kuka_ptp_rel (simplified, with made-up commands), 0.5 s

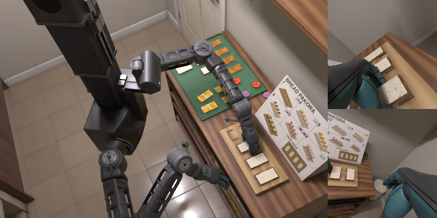R joints 91 68 -59 128 -102 95 -124, 451 -252 1134, 0 0 -100, 100 0 0, 96, tips 15 -12 123, 21 106 124, 4 106 125, -13 107 122. L joints 82 37 -98 90 84 -40 -1, 589 62 838, 1 0 -100, -58 82 -1, 45, tips 15 -16 125, 24 -76 126, 7 -76 125, -10 -41 65. Torso joints 283. Base. Camera 541 -691 2404, -23 49 -84, 97 21 -14

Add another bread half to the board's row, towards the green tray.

L: PTP_REL {A1 -0.22, A2 -0.05, A3 0.00, A4 -0.11, A5 -0.13, A6 0.12, A7 -0.04}
L: GRIP(46.6)
L: SET_thumb({thumb_x 0.1, thumb_y 3.7, thumb_z 0.2})
L: SET_index({index_x 0.3, index_y -2.2, index_z 0.2})
L: SET_middle({middle_x 0.0, middle_y -1.5, middle_z -0.3})
